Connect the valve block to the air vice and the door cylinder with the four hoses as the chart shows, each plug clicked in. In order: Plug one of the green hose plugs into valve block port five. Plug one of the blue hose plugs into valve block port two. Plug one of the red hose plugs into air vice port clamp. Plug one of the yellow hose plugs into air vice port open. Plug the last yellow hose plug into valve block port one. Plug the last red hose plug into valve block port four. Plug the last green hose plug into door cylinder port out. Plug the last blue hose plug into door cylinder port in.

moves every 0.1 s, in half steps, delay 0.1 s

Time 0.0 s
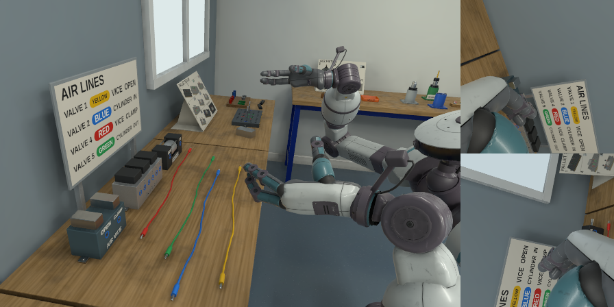C525 R544556527416485449447535577119t521486652i530630654m506630655e634645596 L530572390476484596589458515119t521513652i530370654m506370654e594666287

hold
B500500506
B500500521
B500500539
B500500550
B500500549
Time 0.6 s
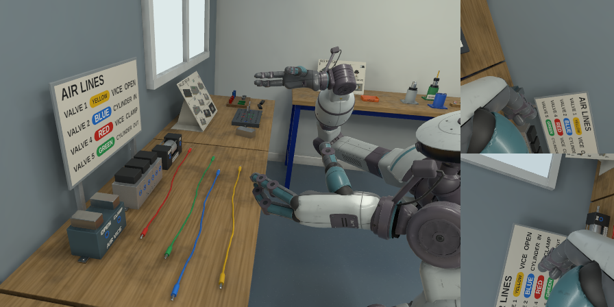C525 R535556511421485440439535571119t521486652i530630654m506630655e617645589 L534572374467484593587458524119t521513652i530370654m506370654e609666278

B500500537
B500500518
hold
hold
hold
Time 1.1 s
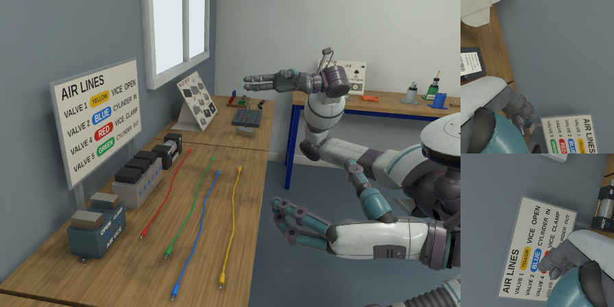C525 R530556500425485435435535567119t521486652i530630654m506630655e607644583 L539572363460484590585458530119t521513652i530370654m506370654e619666272

hold
hold
Ri499500500m500495500
Ri496500500m500471496
Ri494500499m501438475
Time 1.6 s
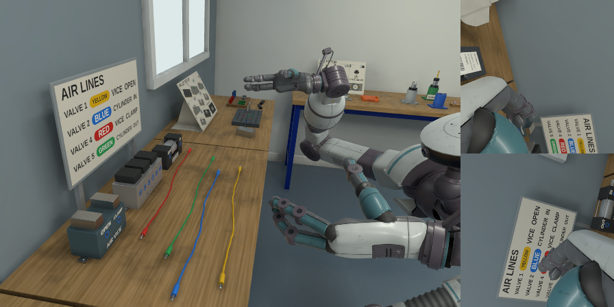C525 R530556500426485435434535567117t521486652i528629654m506619654e607645583 L539572363460484590585458530119t521513652i530370654m506370654e619666272

Ri493500499m502439452
Rm502463450
Rm502486471
Rm501496490
Rm500498493
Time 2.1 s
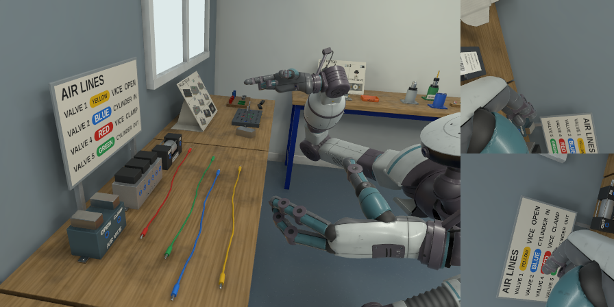C525 R530556500426485435434535567086t521486652i521630653m508555599e607645583 L539572363460484590585458530119t521513652i530370654m506370654e619666272

hold
hold
R498502499
R491506492504498498500
R479512481509494496500
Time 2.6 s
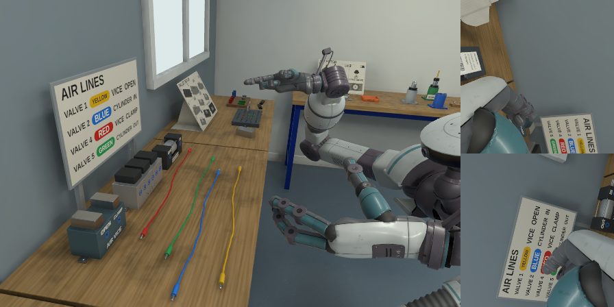C525 R529556499426486434434535567085t521486652i521630653m508554593e606644583 L539572363460484590585458530119t521513652i530370654m506370654e619666272

R468520472513490494500
R458530461518488492500
R449536452523484492500e474496485
R442546441527482490500e471492483
R438554432531478490500e466488478
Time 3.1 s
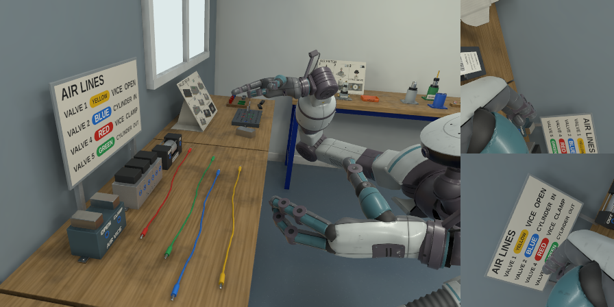C525 R517566487435504425428528564085t521486652i521629653m508554593e599643579 L539572363460484590585458530119t521513652i530370654m506370654e619666272

R436560423534476490500e464488479
R435570416536474491500e460488474
R437576413537472492500e461486475
R442580413539470493500e461482472
R445582415538468494500e462478471
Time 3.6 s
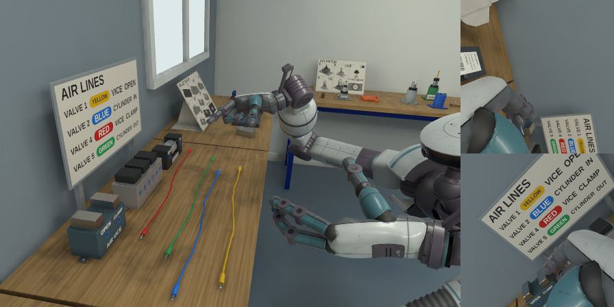C525 R501586464457537418415514551085t521486652i521629653m508554593e588639572 L539572363460484590585458530119t521513652i530370654m506370654e619666272

R451586418538468494500e463478472
R455586425537470496500e463476469
R461582431536472498500e466476471
R467578441533474499500e471476474
R473572452528478500500e476476477
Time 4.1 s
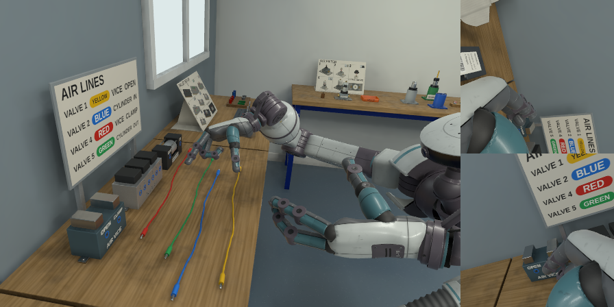C525 R491610445481565427404504529085t521486652i521629653m508554593e578633563 L538572363460484590585458530119t521513652i530370654m506370654e619666272

R476566461525480501500e478480478
R480554470522482499500e482482483
R485542478516486500500e486484485
R490530485512492500500e490488490
R493518492507496500500e494492494
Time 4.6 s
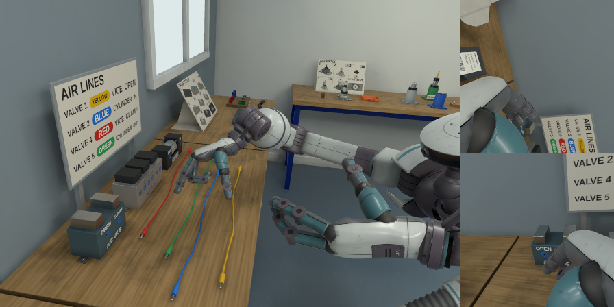C525 R486625437491577437401501515085t521486652i521629653m508554593e574628559 L539572363460484590585458530119t521513652i530370654m506370654e619666272

hold
R500502500
hold
hold
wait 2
R494510503t500502500i500491502
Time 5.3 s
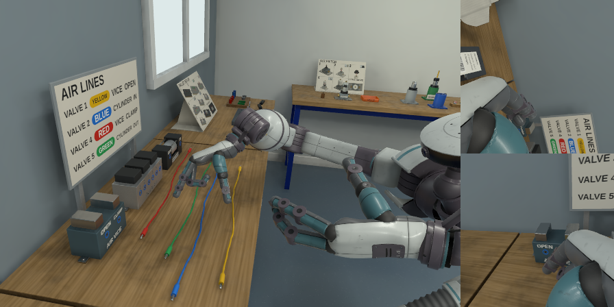C525 R486626437492578438401500514085t521486652i521629653m508554593e573628559 L539572363460484590585458530119t521513652i530370654m506370654e619666272

R485522503t500505501i500488502
R472540505t500508501i500487501
R459556506t500509501i500489500
R450570510501500503500t500510500i500490500
R448576509t500510500i500490499
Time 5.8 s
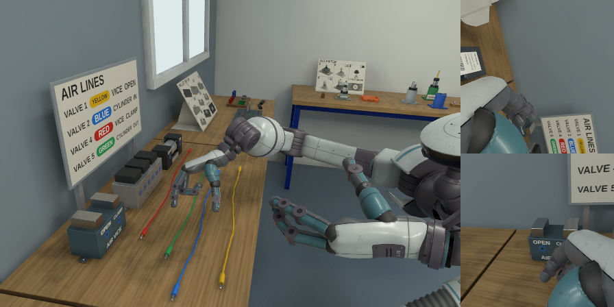C525 R477638439491579439401500514064t522498653i522610654m508554593e573634558 L539572363460484590585458530119t521513652i530370654m506370654e619666272

R451574509t499510500i500490493
R454568508500500500500t500510500i502490488
R462560506t500510497i502491484
R469548505t501510490i502492488e497514494
R479534504t502511483i502491494
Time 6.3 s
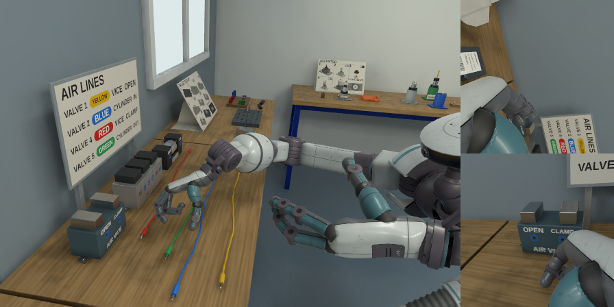C525 R467654441492579439401500513040t522513651i524593639m508554593e572641555 L539572363460484590585458530119t521513652i530370654m506370654e619666272

R489520503t502509484i501491499
R495510501t501508490i501490500
Rt501509496i501494499
Rt500509499i501495500
hold
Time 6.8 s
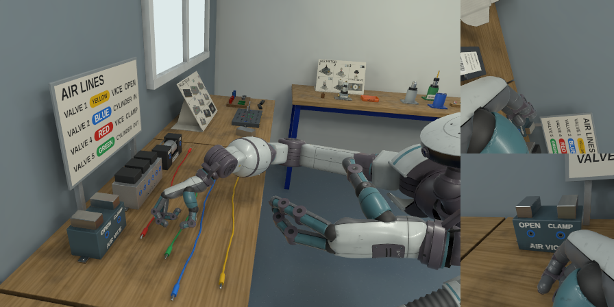C525 R464658441491579439401500513016t524531633i526580635m508554593e572642555 L539572363460484590585458530119t521513652i530370654m506370654e619666272

Rt500504500
Rt500501500e501492503
Rt500502500e502472508
Rt500503500e503454511
R500498500t500501499i500498499e505448512
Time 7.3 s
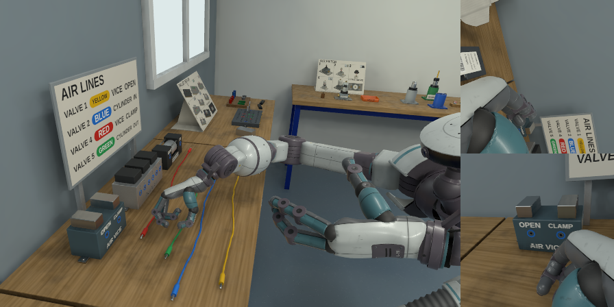C525 R464658441491579439401500514010t524536634i526579636m508554593e572637556 L539572363460484590585458530119t521513652i530370654m506370654e619666272

Ri500500499e504450509
Rt500501500e503450506
R501500498e502450504
Re502448501
Rt500501500e505446503
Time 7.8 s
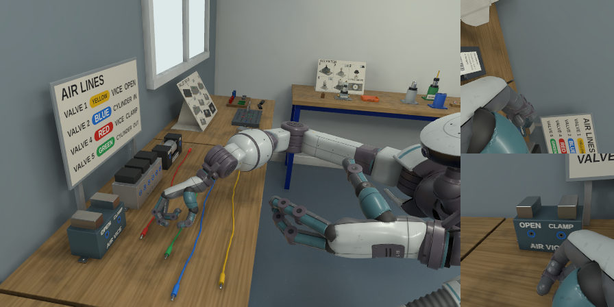C525 R464658441491579439401500514009t524537633i526578635m508554593e572623557 L539572363460484590585458530119t521513652i530370654m506370654e619666272

Re503450499
Re502450497
Re501450494
Re503452495
Re502448492
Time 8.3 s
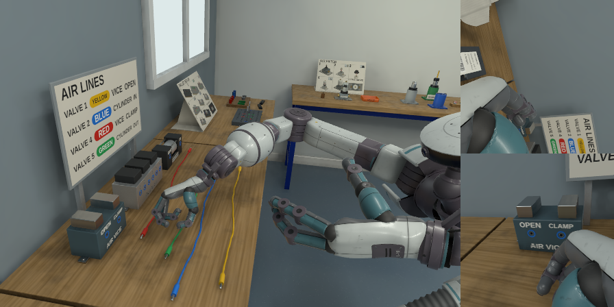C525 R464658441491578439401500514009t524537633i526578635m508554593e573609556 L539572363460484590586458530119t521513652i530370654m506370654e619666272

Re503454490
hold
hold
hold
R497508494
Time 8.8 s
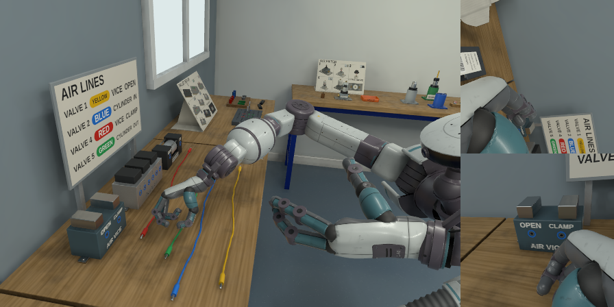C525 R464658441491579439401500514009t524537633i526578635m508554593e574604555 L539572363460484590585458530119t521513652i530370654m506370654e619666272

R496516484
R495528469
R493536461
R493540461
R494538466
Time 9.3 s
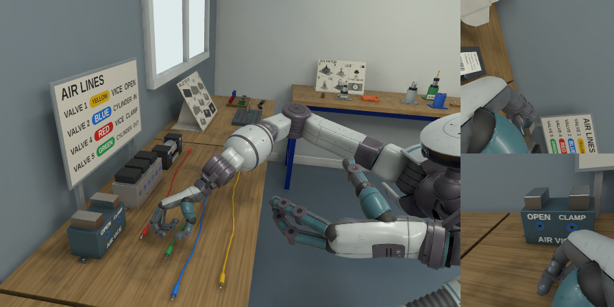C525 R463666433492579439401500513009t524537633i526579635m508554593e568607550 L539572363460484590585458530119t521513652i530370654m506370654e619666272

R498526476e485510482
R499516486e491502488
R499506495
hold
hold
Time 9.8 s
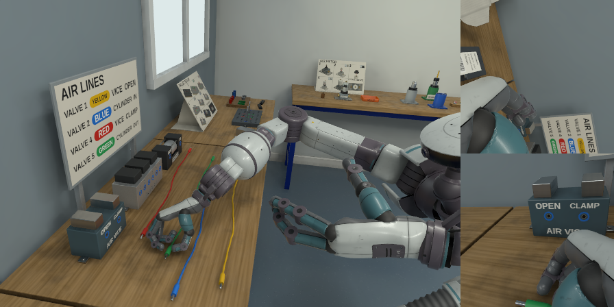C525 R462670430491579439401500514009t524537633i526579635m508554593e566608547 L539572363460484590585458530119t521513652i530370654m506370654e619666272

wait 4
R501502498
R503506499
R500510500
R499512502
R500500500
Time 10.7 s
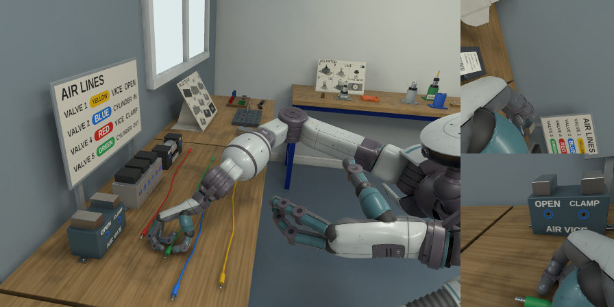C525 R462671430491579439401500514008t525538633i526579635m508554593e566609547 L539572363460484590585458530119t521513652i530370654m506370654e619666272

hold
Rm501500500
hold
hold
hold
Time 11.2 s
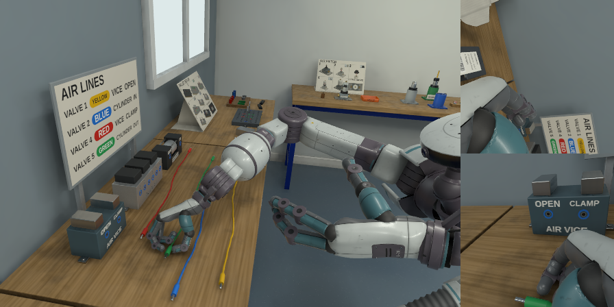C525 R462671430491579439401500514008t524538633i526579635m509554593e566609547 L539572363460484590585458530119t521513652i530370654m506370654e619666272

R499502502
Rt500501500i500499500
Rt500505500i500496500m499500500
hold
Ri500496500
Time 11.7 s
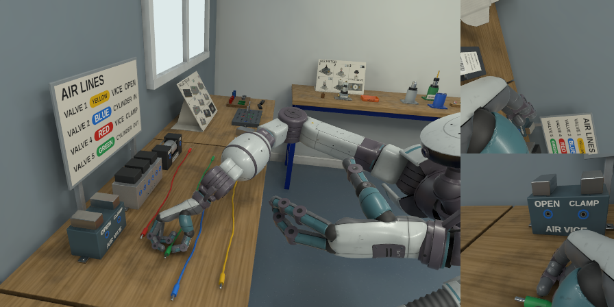C525 R462671430491579439401500514004t525540633i526576635m508554593e566609547 L539572363460484590585458530119t521513652i530370654m506370654e619666272

Rt499503500i500496500
Rt499497500i500496500
Rt499499500i500499500
Rt500508496i501493496m500500498
Rt502516493i503486492m501499496
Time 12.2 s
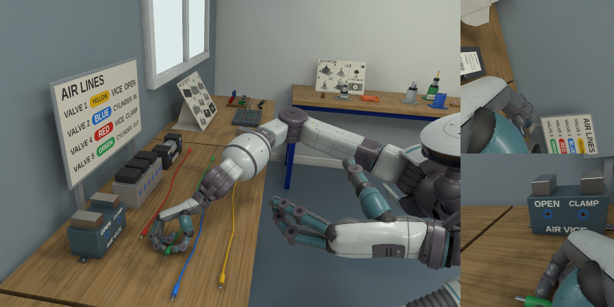C525 R462671430491579439401500514002t524541633i527572635m508554593e566609547 L539572363460484590585458530119t521513652i530370654m506370654e619666272

Rt503521489i504482489
Rt502516493i503485492m500500496
Rt501512495i502488494m500500496
Rt501508497i501492496m500500496
Rm500500496
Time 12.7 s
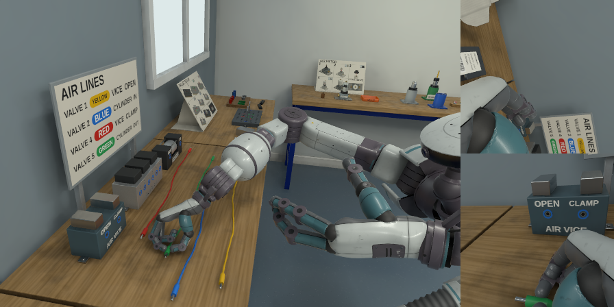C525 R462671430491579439401500514000t524544632i527571635m509554586e566609547 L539572363460484590585458530119t521513652i530370654m506370654e619666272

Rm500500496
R500500500
R500492500498502499500m500500496
R500482500498506499500
R500466504497510498500
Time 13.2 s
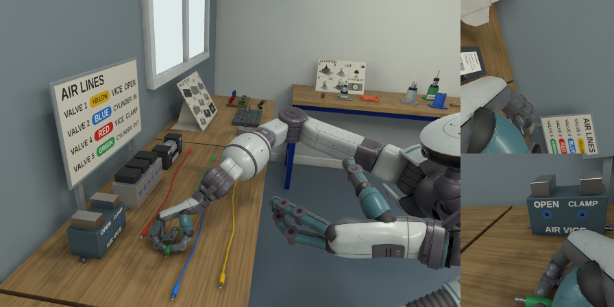C525 R462669430490578438401500516000t524544633i527571635m509554580e566609548 L538572363460484590585458530119t521513652i530370654m506370654e619666272

R500456512498514496500m500502499
R501456526497520494500
R499464541495526493500
R496476558495530493500t502510495i502490494e519488523
R497486570493534492500t502512494i502488493e523490527
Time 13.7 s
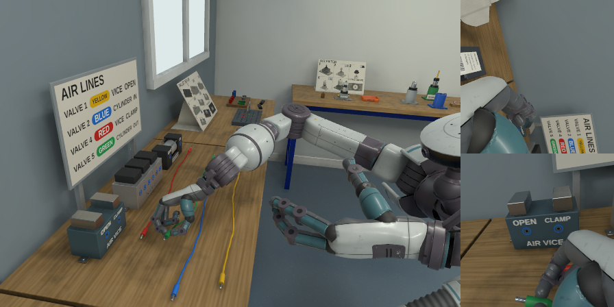C525 R462660437483576438406506533000t524544633i527571635m509556579e569606550 L539572363460484590586458530119t521513652i530370654m506370654e619666272

R499492573493534492500t502514493i503486492e525492528
R497492577494534490500t503516492i504484491e523494525
R495492576494536490500t503518490i504482489e520492521
R495494576494536490500t503519490i504481489
R496494574494534490500t503520489
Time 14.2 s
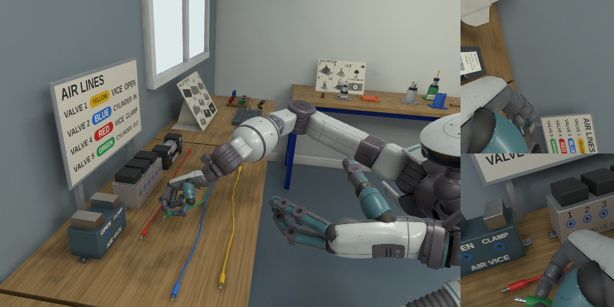C525 R460657460468574441425518563000t524544632i527571635m509556579e577604559 L539572363460484590586458530119t521513652i530370654m506370654e619666272

R496494574494534490500
R496492574494536490500
R495494576494536490500e513488510
R495494576494536490500
R494492573496536491500
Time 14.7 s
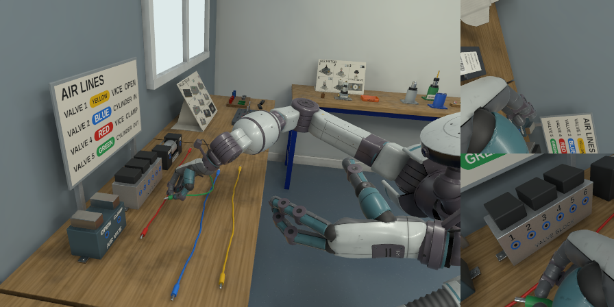C525 R459655479457574448448527581000t524544633i527571635m509556579e580603563 L539572363460484590585458530119t521513652i530370654m506370654e619666272

R494494573496534491500
R494492573494534490500
R495492576494536490500
R496494574494536490500e501490498
R494494573494536490500e503490499
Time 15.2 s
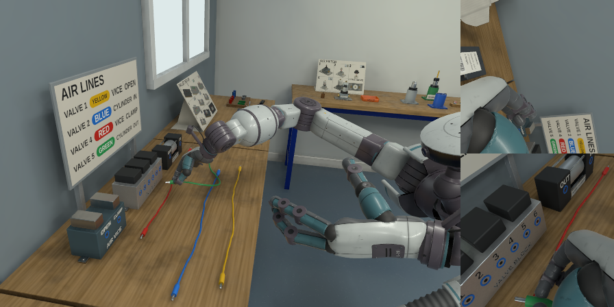C525 R457653500448575459480536591000t524544633i527571635m509556579e583603565 L539572363460484590585458530119t521513652i530370654m506370654e620666272

R493492572494534490500e499494497
R490496568494532490500e493492492
R488502560496530491500
R483512546497526494500
R476524533496520495500
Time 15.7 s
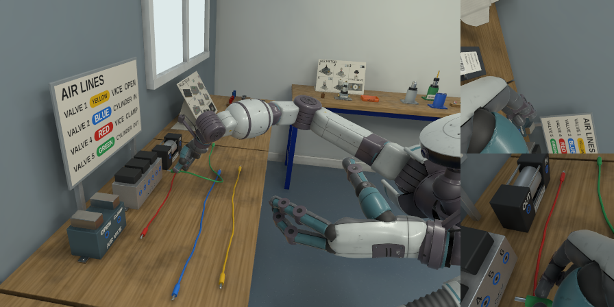C525 R454653520443578472513542590000t524544633i527571635m509556579e582601563 L539572363460484590585458530119t521513652i530370654m506370654e619666272

R473532519498514496500
R473530507499510497500
R480522502501506498500
R488514500t503518490i504482489
Rt503518491
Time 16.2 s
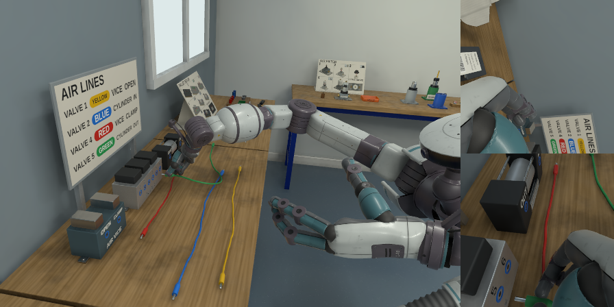C525 R448660522443579476521543588000t524544633i527571635m509556579e576604559 L538572363460484590585458530119t521513652i530370654m506370654e619666272

Rt503514493i503486492m500500498
Rt502510496i502490495
R500502500500502500500t502509496i502491495m500500499
Rm500500501
R500500500
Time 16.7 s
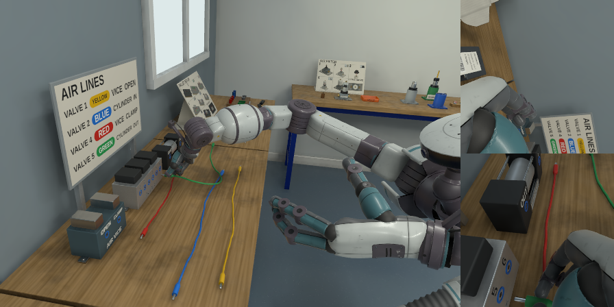C525 R448660522443579476522543588000t524544633i527571635m509556578e576604558 L539572363460484590585458530119t521513652i530370654m506370654e619666272

hold
hold
R494498503
R486496504
R485494503501500498500
R486494504
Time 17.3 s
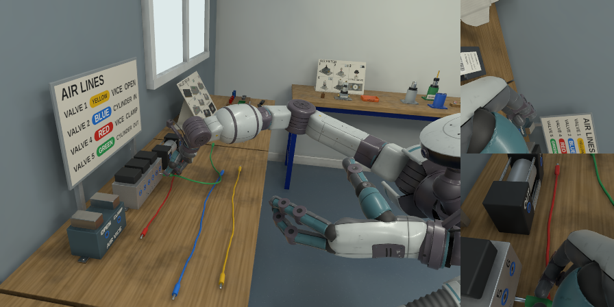C525 R446659523443579476522542588000t524544633i527571635m509556578e575604557 L539572363460484590585458530119t521513652i530370654m506370654e619666272

R492496502
hold
R500500500
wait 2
R498502499
R497502498499502502500
R496500500
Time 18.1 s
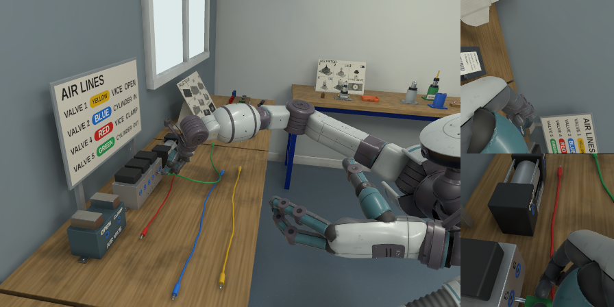C525 R445659523443579477523542588000t524544633i527571635m509556578e574604556 L539572363460484590585458530119t521513652i530370654m506370654e619666272

R492500502
R489500503
R490500501
hold
R497500501
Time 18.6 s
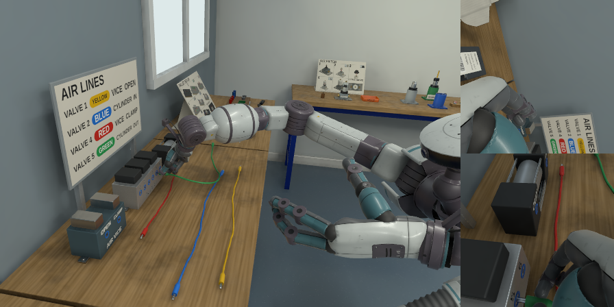C525 R443659524443579477523543587000t524544633i527571635m509556578e573604554 L539572363460484590585458530119t521513652i530370654m506370654e619666272

hold
Rt502510495i501490494
Rt502513494i502487493
R493502500t503513494
R490502501
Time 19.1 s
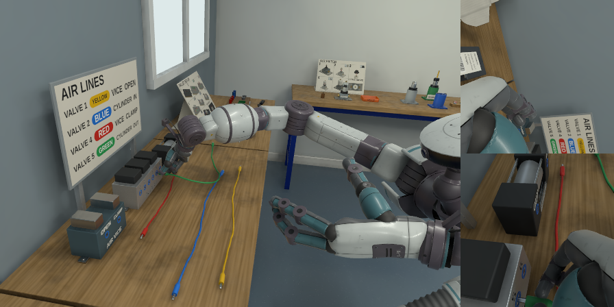C525 R442659524443579477523543588000t524544633i527571635m509556578e572604554 L539572363460484590585458530119t521513652i530370654m506370654e619666272

R487500502t503516492i503484491
R485500503t504518490i504482489
R483502502t504520489i503480487
R483500502
R483502502
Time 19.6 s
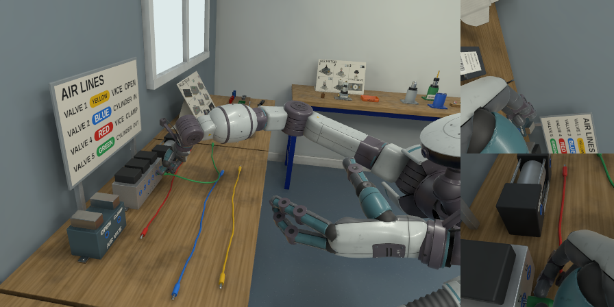C525 R440659524443579477523542588000t522545632i527571636m509556578e571604552 L539572363460484590586458530119t521513652i530370654m506370654e619666272

R480502502
R477504503
R480504502
R479502504
R497504501
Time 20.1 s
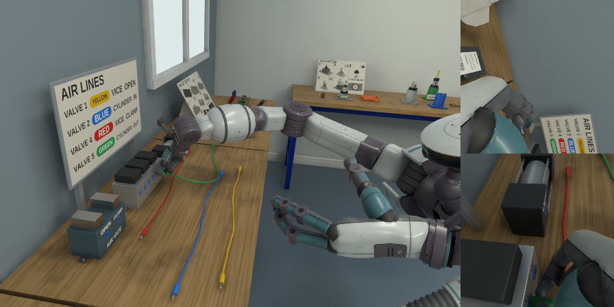C525 R438659524443579477523542588000t521545632i527572636m509556578e570605551 L539571363460484590586458530119t521513652i530370654m506370654e619666272

hold
hold
R496502500
hold
hold
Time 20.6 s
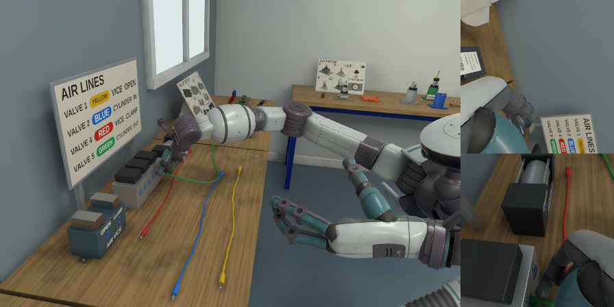C525 R439659524443579477523543588000t521545632i527571636m509556578e570605551 L539572363460484590586458530119t521514652i530370654m506370654e619666272

R497502498
R498502499
hold
hold
R501502498t505519490i504480488
hold
R501500498
R501500498
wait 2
Rt502510495i501489494
Rt499500500i500499500
Rt500499500i500501500
hold
Rt500499500i500501500
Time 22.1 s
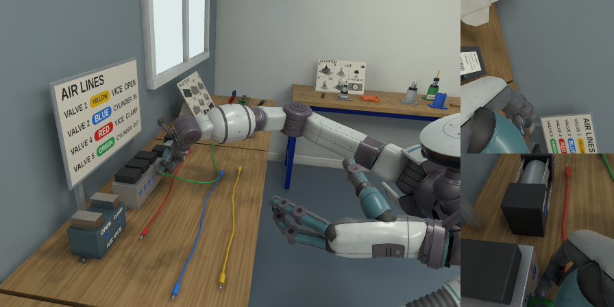C525 R439659524443579477523543588000t522544633i527573636m509556578e570604552 L539572363460484590585458530119t521514652i530370654m506370654e619666272

Rt500498500
Rt500495500i500504500
Ri500504499
Rt500498500i500504499
Rt501500500i499501499m500499505
R502496501t502501501i499500500m500498509
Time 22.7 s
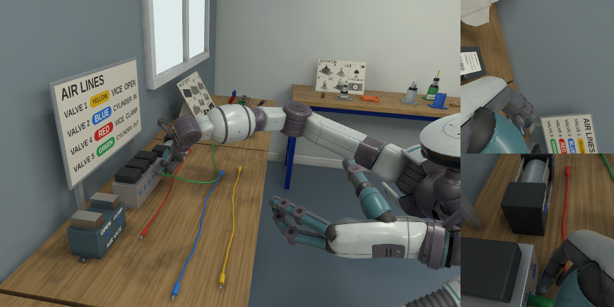C525 R439659524443579477523543588007t522539633i527578636m509556578e570604552 L539572363460484590585458530119t521514652i530370654m506370654e619666272

R506490501m500499510
R513478501502498501500i500499500m500500508
R522464499502496501500t501500500m500500505
R529456487501490503500t501498500i500501500m500500503
R531456467502484504500m500500502
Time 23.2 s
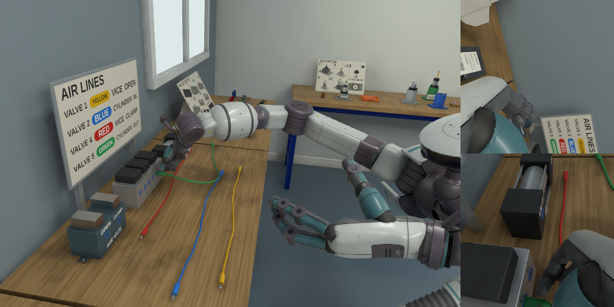C525 R442654524443578477521542588005t524540633i527577635m509554591e573603554 L538572363460484590585458530119t521513652i530370654m506370654e619667272

R528464444506476506500
R525476425507468508500
R524488415507464508500e513488510
R525496413505464507500
R526502411505464507500
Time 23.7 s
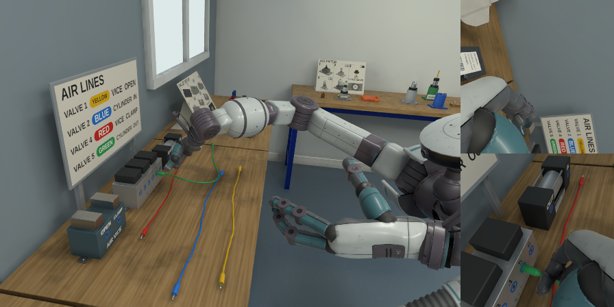C525 R450646505445576466493537593008t524538633i527578636m509554593e578599559 L539572363460484590585458530119t521513652i530370654m506370654e619667272

R526504411507464508500
R524506410506462510500
R524506410506462510500e500498500
R524506410505464507500
R525504408505464507500
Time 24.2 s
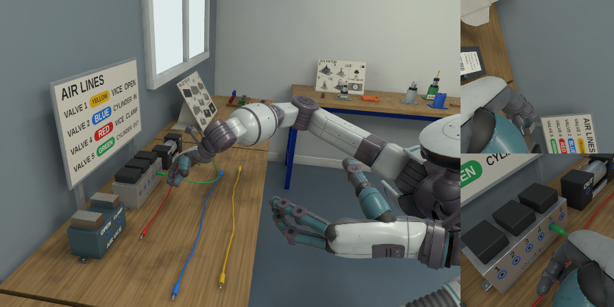C525 R456647482452575454463530588008t524538633i527578636m509554593e578600559 L539572363460484590585458530119t521513652i530370654m506370654e619666272

R525508408506462510500
R524504410506462510500
R524504410507464508500e487500486
R524504410506464510500e487494483
R525506408504464509500
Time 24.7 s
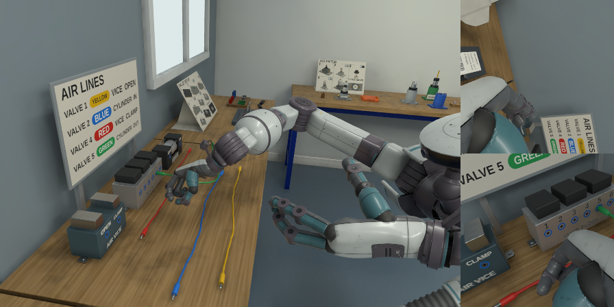C525 R464648454465575444430519569008t524538633i527578636m509554593e574600555 L539572363460484590585458530119t521514652i530370654m506370654e619666272

R524504410505464507500
R523506409507462508500
R523506409506462510500e479498472
R523506409506464510500e479494469
R521508413505466507500
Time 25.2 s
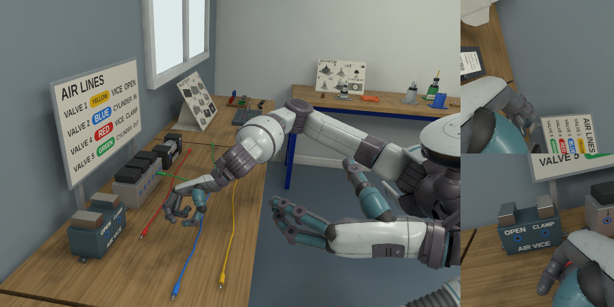C525 R471650429479576439409508542008t524538633i527578636m509554593e568600547 L538572363460484590585458530119t521513652i530370654m506370654e619667272

R515518418505468507500
R509534429503472506500
R502542441501478505500e477518468
R497544454501484505500
R496538467501488503500
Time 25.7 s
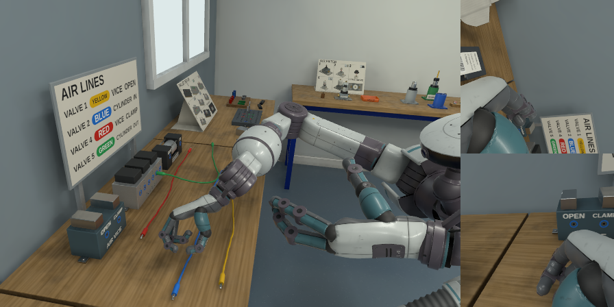C525 R475658409490578439401501517008t524538633i527578636m509554593e561603538 L538572363460484590585458530119t521513652i530370654m506370654e619666272

R499526478499492502500
R497512489
R499506497500500500500
hold
hold
